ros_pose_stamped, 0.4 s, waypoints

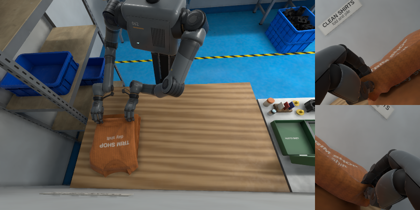R 532 -247 94, 56 21 -80, 76 27 60, 0, tips 12 45 120, 24 56 125, 6 61 127, -13 50 121. L 456 -70 96, 59 12 -80, -78 -17 -60, 0, tips 19 -45 120, 25 -62 125, 6 -61 125, -13 -54 121. Base. Camera 723 300 957, -43 -23 -87, -34 94 -8
right_pose: {position: {x: 0.5319, y: -0.2466, z: 0.0940}, orientation: {x: 0.546, y: 0.777, z: 0.259, w: 0.177}}
right_gripper: {position: 0.0000}
right_thumb: {thumb_x: 0.0122, thumb_y: 0.0455, thumb_z: 0.1199}
right_index: {index_x: 0.0243, index_y: 0.0559, index_z: 0.1248}
right_middle: {middle_x: 0.0056, middle_y: 0.0606, middle_z: 0.1265}
right_ring: {ring_x: -0.0129, ring_y: 0.0502, ring_z: 0.1209}
left_pose: {position: {x: 0.4562, y: -0.0699, z: 0.0957}, orientation: {x: -0.737, y: 0.597, z: -0.203, w: 0.244}}
left_gripper: {position: 0.0003}
left_thumb: {thumb_x: 0.0192, thumb_y: -0.0452, thumb_z: 0.1199}
left_index: {index_x: 0.0249, index_y: -0.0625, index_z: 0.1254}
left_middle: {middle_x: 0.0056, middle_y: -0.0615, middle_z: 0.1252}
left_ring: {ring_x: -0.0132, ring_y: -0.0543, ring_z: 0.1214}
base: {forward: 0.0000, left: 0.0000, turn_left: 0.000}

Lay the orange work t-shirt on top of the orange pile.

right_pose: {position: {x: 0.5201, y: -0.2506, z: 0.0820}, orientation: {x: 0.545, y: 0.775, z: 0.264, w: 0.180}}
right_thumb: {thumb_x: 0.0217, thumb_y: 0.0754, thumb_z: 0.1022}
right_index: {index_x: 0.0224, index_y: 0.0311, index_z: 0.1121}
right_middle: {middle_x: 0.0056, middle_y: 0.0433, middle_z: 0.1181}
right_ring: {ring_x: -0.0129, ring_y: 0.0496, ring_z: 0.1207}
left_pose: {position: {x: 0.4447, y: -0.0742, z: 0.0837}, orientation: {x: -0.737, y: 0.595, z: -0.207, w: 0.245}}
left_gripper: {position: 0.0000}
left_thumb: {thumb_x: 0.0219, thumb_y: -0.0733, thumb_z: 0.1030}
left_index: {index_x: 0.0229, index_y: -0.0355, index_z: 0.1134}
left_middle: {middle_x: 0.0056, middle_y: -0.0483, middle_z: 0.1186}
left_ring: {ring_x: -0.0133, ring_y: -0.0534, ring_z: 0.1211}
base: {forward: -0.0001, left: 0.0000, turn_left: 0.000}
